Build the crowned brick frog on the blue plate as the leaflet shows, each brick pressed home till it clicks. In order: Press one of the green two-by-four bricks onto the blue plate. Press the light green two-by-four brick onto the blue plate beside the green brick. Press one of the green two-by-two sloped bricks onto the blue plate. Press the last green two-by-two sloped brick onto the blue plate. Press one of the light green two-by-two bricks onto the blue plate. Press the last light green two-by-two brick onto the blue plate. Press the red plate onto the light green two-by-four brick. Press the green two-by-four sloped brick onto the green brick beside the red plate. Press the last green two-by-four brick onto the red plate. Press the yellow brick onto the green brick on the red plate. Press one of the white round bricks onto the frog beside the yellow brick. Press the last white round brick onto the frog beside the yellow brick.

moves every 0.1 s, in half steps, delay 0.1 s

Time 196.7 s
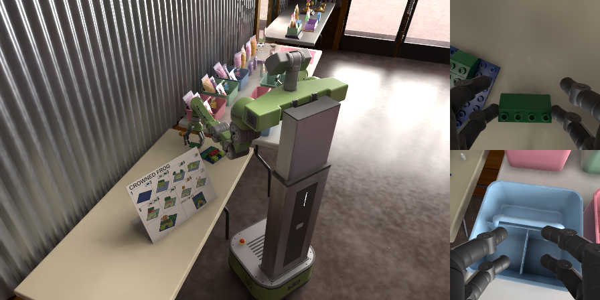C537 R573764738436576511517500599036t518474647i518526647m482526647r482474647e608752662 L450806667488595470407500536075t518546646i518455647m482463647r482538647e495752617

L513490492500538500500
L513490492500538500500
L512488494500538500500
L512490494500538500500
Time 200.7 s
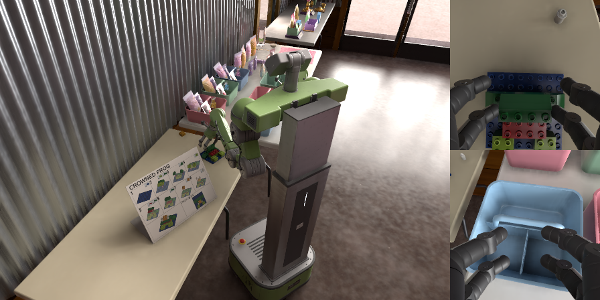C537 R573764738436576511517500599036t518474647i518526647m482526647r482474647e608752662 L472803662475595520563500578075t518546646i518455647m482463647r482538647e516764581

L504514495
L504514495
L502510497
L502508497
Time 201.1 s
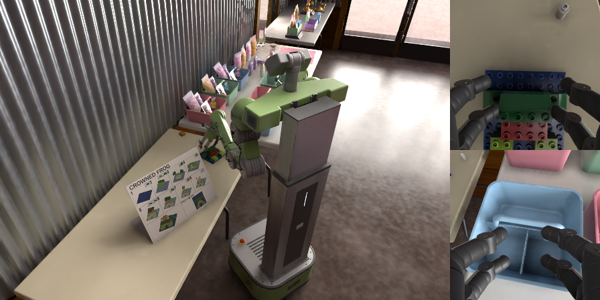C537 R573764738436576511517500599036t518474647i518526647m482526647r482474647e608752662 L473806662475595520563500578075t518546646i518455647m482463647r482538647e517765580

L500506497
hold
L500502497
hold
hold
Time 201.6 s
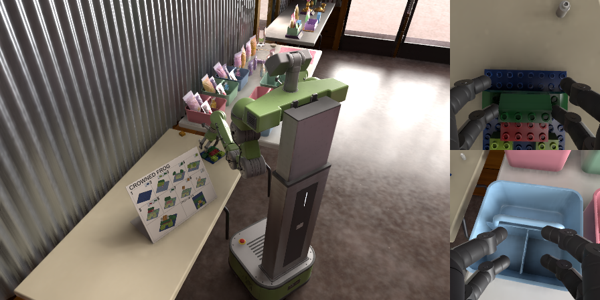C537 R573764738436576511517500599036t518474647i518526647m482526647r482474647e608752662 L473806662475595520563500578075t518546646i518455647m482463647r482538647e517765580

L500506497
L500512497
L500516497
L500522497
L500528497
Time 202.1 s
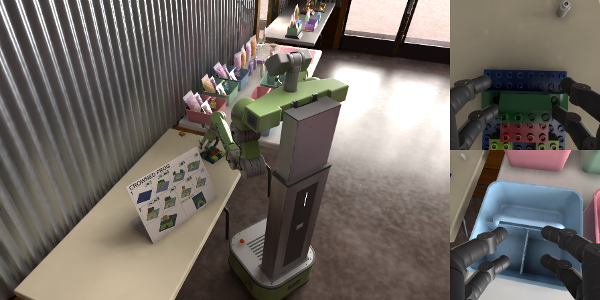C537 R573764737436576511517500599036t518474647i518526647m482526647r482474647e608752662 L473807662475595521563500578075t518546646i518455647m482463647r482538647e517766580

L500534497
hold
hold
L498520496
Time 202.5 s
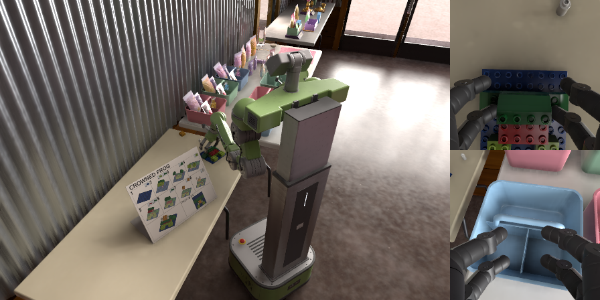C537 R573764737436576511517500599036t518474647i518526647m482526647r482474647e608752663 L473808662475594521563500578075t518546646i518455647m482462646r482537646e517766580

L498510496
L498504496
L498500496
Le500514497
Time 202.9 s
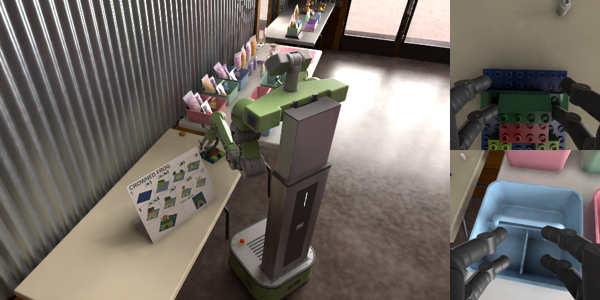C537 R573765738436576511517500599036t518474647i518526647m482526647r482474647e608752663 L473807662475595520563500578075t518546646i518455647m482463647r482538647e517766580

L500502497
hold
hold
Lm500489500r500509500
Lm500483500r500516500
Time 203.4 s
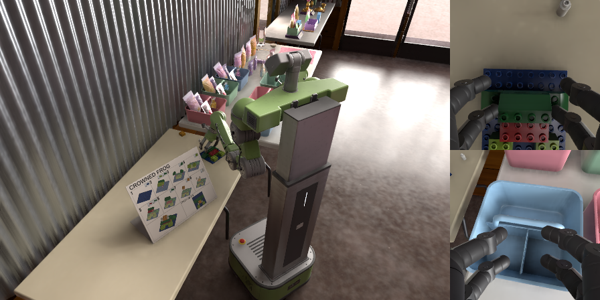C537 R573764738436576511517500599036t518474647i518526647m482526647r482474647e608752662 L473807662475595520563500578075t518546646i518455647m482462647r482538647e517767580

Lm500483499r500517499
Lm500491499r500509499
Lm500501499r500499499
Lm500505500r500495500
